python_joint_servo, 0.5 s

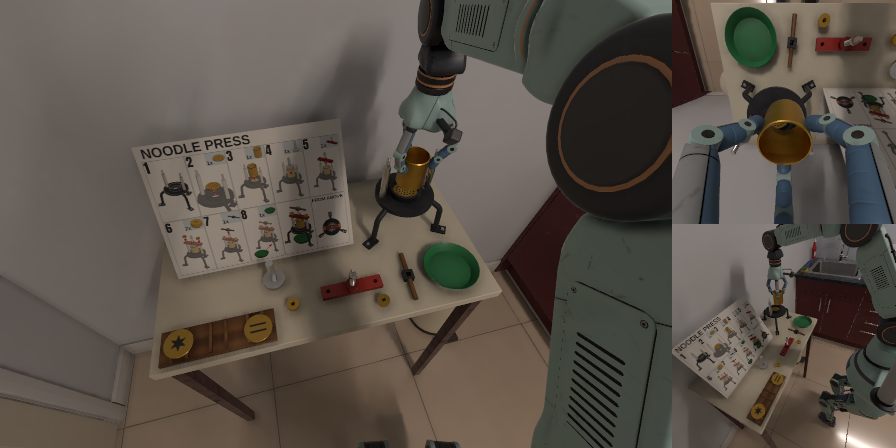R joints -6 23 74 -1 74 -68, 538 55 244, -1 0 -100, 28 96 0, 51, tips 0 -33 146, 30 18 146, -29 16 146. Torso joints 260. Base. Camera 50 210 653, 62 0 -78, 0 -100 0
arm.servo_j([-0.105, 0.400, 1.298, -0.016, 1.299, -1.184])
arm.gripper.move(0.051)
arm.move_thumb(0.000, -0.033, 0.146)
arm.move_index(0.030, 0.018, 0.146)
arm.move_middle(-0.029, 0.016, 0.146)
torso.move(0.260)
base.move(0.000, 0.000, 0.000)

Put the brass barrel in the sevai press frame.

arm.servo_j([-0.085, 0.536, 1.152, -0.016, 1.301, -1.203])
arm.gripper.move(0.036)
arm.move_thumb(0.000, -0.016, 0.141)
arm.move_index(0.008, 0.005, 0.137)
arm.move_middle(-0.008, 0.005, 0.137)
